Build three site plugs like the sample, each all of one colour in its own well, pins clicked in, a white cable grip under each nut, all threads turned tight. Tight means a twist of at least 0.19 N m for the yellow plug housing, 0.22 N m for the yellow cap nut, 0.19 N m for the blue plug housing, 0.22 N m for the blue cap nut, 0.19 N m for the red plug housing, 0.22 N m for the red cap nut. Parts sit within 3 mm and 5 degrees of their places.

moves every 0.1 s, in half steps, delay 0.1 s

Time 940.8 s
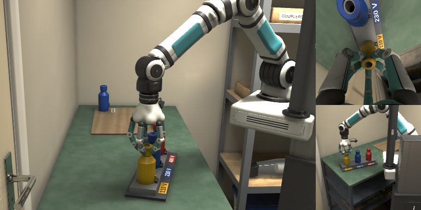C516 R496607505500600500511500401034t500476646i523492646m515520646r485520646l477492646e570492553

R502496501500610500500
R503498500500608500500
R503498500500606500500m488486491r510485491
R503496500500606500500
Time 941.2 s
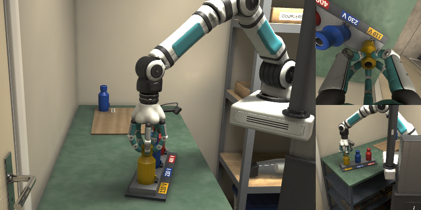C516 R496608505500600500437500422034t500476646i523492646m515520646r485520646l477492646e570492553

R502496501500606500500
R502496501500606500500
R503496500500606500500
R503496500499608502500
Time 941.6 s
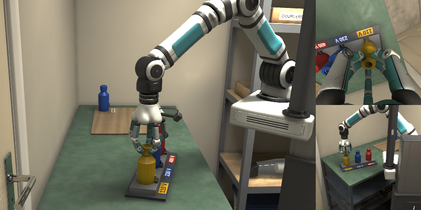C516 R496608505500600500401500489034t500476646i523492646m515520646r485520646l477492646e570492553

R503496500499610502500
R502496501500610500500
R502498501500610500500
R502498501500610500500
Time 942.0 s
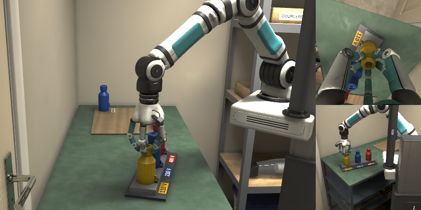C516 R496608505500600500423500564034t500476646i523492646m515520646r485520646l477492646e570492553

R502496501499610502500
R502496501499610502500
R502496501500610500500
R502496501500610500500
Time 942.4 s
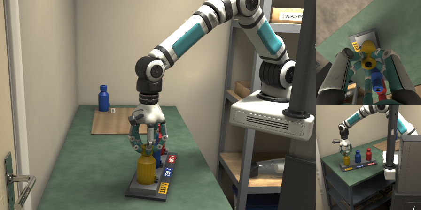C516 R496608505500600500492500600034t500476646i523492646m515520646r485520646l477492646e570492553

R502498501500608500500
R502496501500596500500
R502496501500580500500t500509496i488505494m491490494r508489494l512503494
R502496501500546500500t500503498i496502498m497496498r503496498l504501498
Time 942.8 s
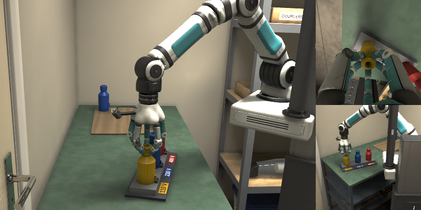C516 R496608505500600500561500579034t500476646i524492646m515520646r485520646l477492646e570492553

Rt500499500i501500500m501500500r500501500l499500500
hold
R504498501t500499500m500501500r500501500
Ri501500500m500501500r499500500l499500500
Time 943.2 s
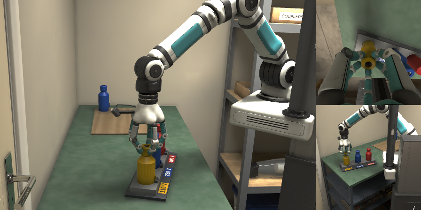C516 R496608505501600500571500570037t500474646i525492647m516522647r484522647l475492647e570492553

Rt500497500i503499500m501502500r498502500l497499500
Rt500496500i505498500m503504499r497504499l495498500
R502498501t500496500i504499500
Rm502502500r499502500
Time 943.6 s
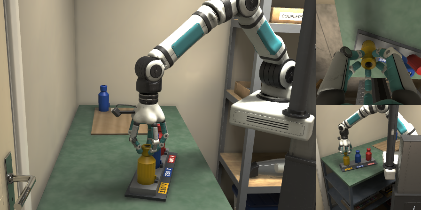C516 R496608505500600500571500570044t500470646i529491647m517524646r482524646l472491647e570492553

Rl499500500
R502498501500496500500
R502498501500470500500
R503498502499440502500
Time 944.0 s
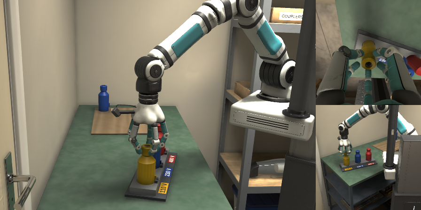C516 R496608505501600500568500573047t500469646i530490647m519526647r481525647l470490647e570492553

R503498502499414502500
R503498502500400500500
R502498501502392501500
R502498501500392500500
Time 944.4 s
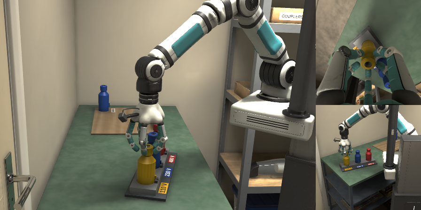C516 R496608505500600500511500599047t500469646i530490647m519526647r481525647l470490647e570492553

R504496501500392500500
R503498502500392500500
R503498502500390500500
R502498501500390500500
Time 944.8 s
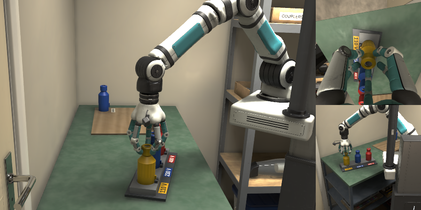C516 R496608505500600500436500577047t500469646i530490647m519526647r481525647l470490647e570492553

R502498501500392500500
R503498500500392500500
R502498501500392500500
R502498501500390500500
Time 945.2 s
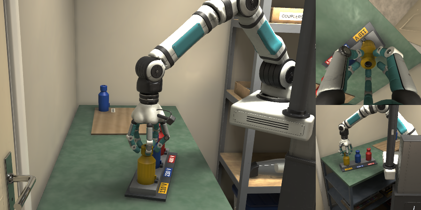C516 R496608505500600500400500508047t500469646i530490647m519526647r481525647l470490647e570492553

R502498501500398500500t500502500i497501500m498497500r502498500l503501500
R503498500500412500500t500506500i494502500m496494500r504495500l506502500
R503498500500436500500t500509500i495501500r503496500l505502500
R502498501500466500500t500504500i495501500m497496500r503496500l505502500
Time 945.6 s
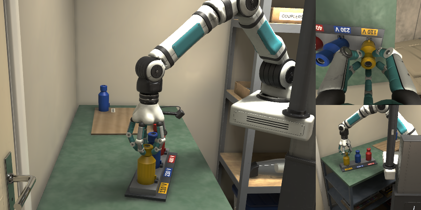C516 R496608505500600500418500443040t500473646i527492647m517523647r484523647l473491647e570492553

Rt500499500i495501500m496496500l505502500
Rt500502499i498501499m498497499r502498499l503501499
R503498502500514500500t500508497i492503496m495492496r505493496l508503496
R503498502500538500500t500513495i486505492m491487492r509488493l515505492
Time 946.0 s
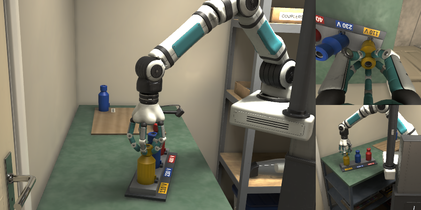C516 R496607505500600500423500436036t500474647i525492647m515521648r484521647l475492647e570492553

R502498501500562500500t500514494i483506491m489485490r510485491l517506491
R503498500500582500500l517505491
R503496500500594500500t500509496i489504495m492490494r506490495l511503495
R502496501499598502500t500510495i488504494m491489493r507489494l513504493
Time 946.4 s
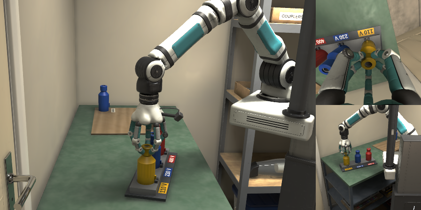C516 R496608505500600500402500480034t500476646i523492646m515520647r485521646l476492646e570492553

R502498501499600502500t500511495i486505493m490487492r508487493l515504493
R502498501500600500500t500513494i484506492m489485491r509486492l517505491
R503496500500598500500
R503496500500598500500
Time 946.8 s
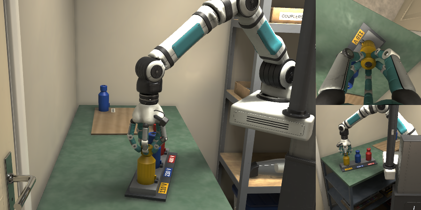C516 R496608505500600500414500550034t500476646i523492646m515520647r485521646l476492646e570492553

R502496501500592500500
R502498501500580500500
R502498501499568502500
R502496501499562502500
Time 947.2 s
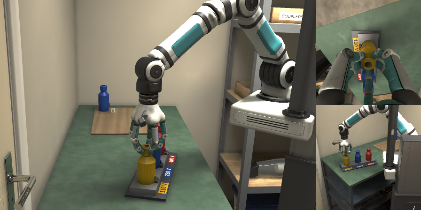C516 R496608505500600500460500591034t500476646i523492646m516520647r486521646l476493646e570492553

R502496501500560500500m487486491r508484492l517502492
R502498501500558500500
R503498500500558500500i485510492m485488491r505483492l517499492
R503496500500560500500t500512494i486511492m483489491l518497492
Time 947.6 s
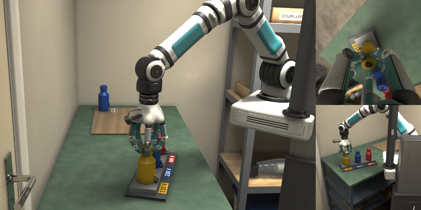C516 R496608505500600500501500600034t500476646i522489646m518518647r489522646l476496646e570492553

R502496501500560500500i486513491m482490490r503482492l518496492
R502496501500560500500i487514492m481491490r502480492l518495492
R503496500500550500500i489516492m480492490r500479492l519494492
R503496500500528500500i490517492r498478491
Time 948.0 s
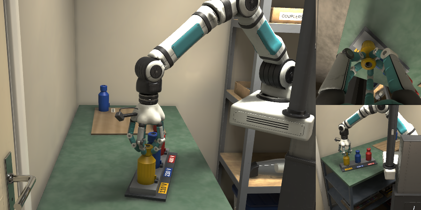C516 R496608505500600500541500591034t500476646i521488646m519517646r490524646l476496646e570492553

Ri490515493m480494492r498477491l520496491
hold
Ri491514493m479495492l520495491
R503496500499502502500t500507497i494505496m489496495r502488495l511500495
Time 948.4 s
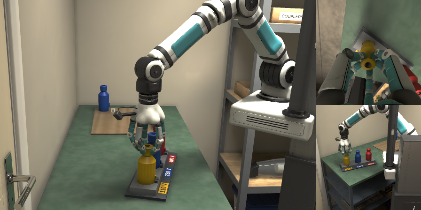C516 R496608505501600500547500589033t500477646i522493646m518517646r487523647l475493646e570492553

R503496500499496502500t500501500i498498500m499499500r501499500l501500500
R503496500500494500500t500499500i499497500m501500500r500501500l500501500
Ri500498500l500500499
Rt500499499i500498499m500501499r499500499l500500499
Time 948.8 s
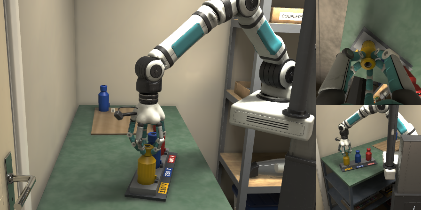C516 R496608505500600500543500590037t500475647i523492646m519517646r487525647l473494647e570492553

Ri501499499r499500499l500499499
Rt500496500i504498500m502504500r497503500l496498500
Rt500495500i506499500m501507500r496503500l496497500
Ri505500501r496501500l497498500
Rm499505500r497499500
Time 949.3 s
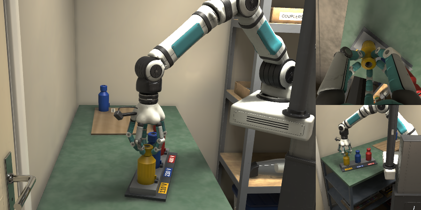C516 R496608505500600500544500590044t500471646i526490646m521521646r485527647l470492646e570492553

Rt500499501i502500501m499502501l500499500
R503492502r499499500
R503478502i501500500m499500500
R511458509m499500500
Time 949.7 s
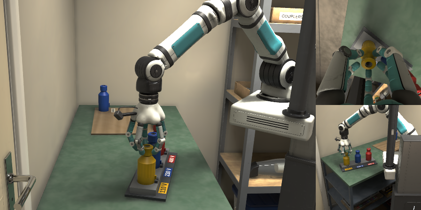C516 R496607505500600500544500590048t500469647i529490646m520525647r482526646l470490646e570492553

R530440520
R553434533t500497500i503499500m501503500r498502500l498499500
R573446546t500493500i506498500m503505500r496505500l494498500
R576464549t500491499i508498500m505507500r495507500l492497500
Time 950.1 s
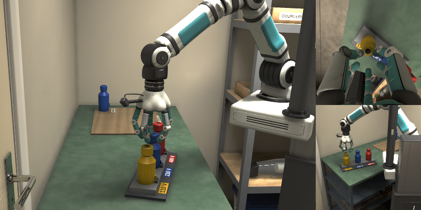C516 R502596509500600500544500590048t500468647i530490646m519526647r481526646l469490646e578485558

R565480543
R548492532t500497500i504499500l496499500
R530502520r499501500
R514506511
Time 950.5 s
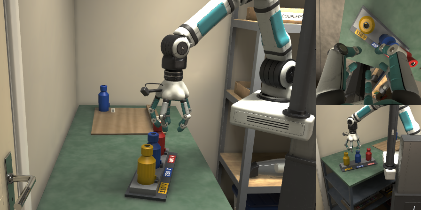C516 R515592517500600499544501590064t500460646i538488646m524532647r476533647l462487646e589476565

R506504505
hold
hold
hold
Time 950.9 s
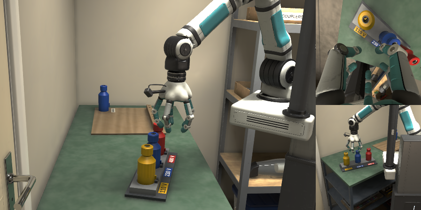C516 R517593519500600500544500590065t500459647i539488646m524533647r476533647l461487647e590476566

hold
hold
hold
hold
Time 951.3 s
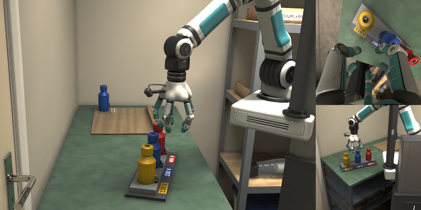C516 R517592519500600500544500590065t500459647i539488646m524533647r476533647l461487647e590476566

hold
hold
hold
hold
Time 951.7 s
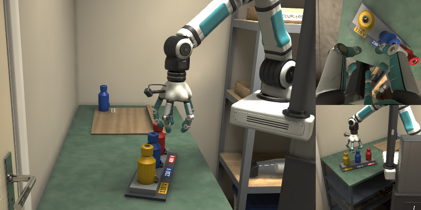C516 R517592519500600500544500590065t500459647i539488646m524533647r476533647l461487647e590476566

done
